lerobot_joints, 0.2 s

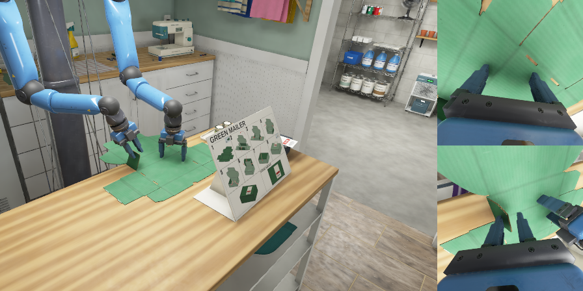R joints -31 1 95 12 -76 30, 427 43 67, 18 34 -92, -3 94 34, 30. L joints -3 8 79 0 -88 -55, 480 192 15, 0 0 -100, 85 52 0, 88. Torso joints 818. Base. Camera 1360 -561 711, -56 67 -48, 74 67 8
{"right_j1.pos": -30.6, "right_j2.pos": 0.6, "right_j3.pos": 94.8, "right_j4.pos": 12.1, "right_j5.pos": -76.5, "right_j6.pos": 30.0, "right_grip.pos": 32, "left_j1.pos": -3.2, "left_j2.pos": 8.0, "left_j3.pos": 79.5, "left_j4.pos": 0.0, "left_j5.pos": -87.5, "left_j6.pos": -55.2, "left_grip.pos": 93, "t1.pos": 817.8, "forward.pos": 0.0, "left.pos": 0.0, "turn_left.pos": 0.0}

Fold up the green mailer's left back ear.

{"right_j1.pos": -30.1, "right_j2.pos": 2.4, "right_j3.pos": 89.5, "right_j4.pos": 17.5, "right_j5.pos": -73.0, "right_j6.pos": 28.3, "right_grip.pos": 30, "left_j1.pos": -3.3, "left_j2.pos": 8.2, "left_j3.pos": 77.2, "left_j4.pos": 0.0, "left_j5.pos": -85.5, "left_j6.pos": -55.1, "left_grip.pos": 94, "t1.pos": 816.8, "forward.pos": 0.1, "left.pos": -0.2, "turn_left.pos": 0.0}
